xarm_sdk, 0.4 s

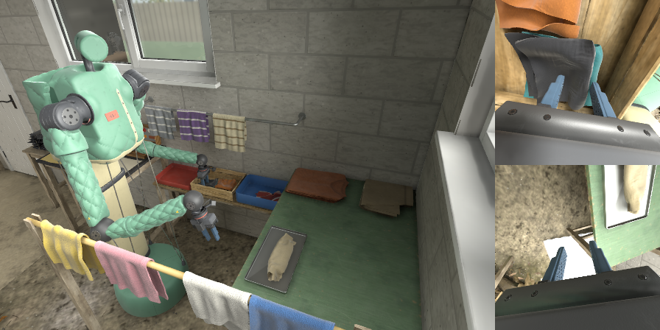R 742 -231 976, 32 0 -95, 95 1 32, 41. L 243 533 651, 0 1 -100, -1 -100 -1, 46. Base. Camera 1306 -1072 1974, -34 78 -53, 93 37 -6
right.set_servo_cartesian([741.8, -231.2, 976.5, 161.2, 0.3, 90.3])
right.set_gripper_position(313)
left.set_servo_cartesian([243.3, 533.0, 650.6, -179.5, 0.1, -0.5])
left.set_gripper_position(359)
base.move(0.0, 0.0, 0.0)

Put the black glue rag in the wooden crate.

right.set_servo_cartesian([741.8, -231.3, 976.4, 161.2, 0.2, 90.3])
left.set_servo_cartesian([242.8, 531.3, 666.6, -178.2, 0.2, -0.5])
base.move(-0.2, 0.0, 0.0)
